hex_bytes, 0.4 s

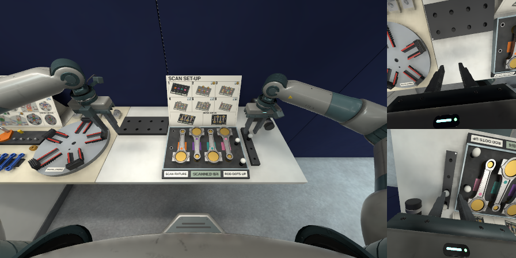R 293 517 419, 0 100 0, -100 0 0, 38. L -372 449 373, 0 100 0, 100 0 0, 46. Base. Head 0 50. Camera 603, 0 77 64, 100 0 0

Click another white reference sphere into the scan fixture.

7E279B864800800800B3F8008057FE800800800A3B800800800800800
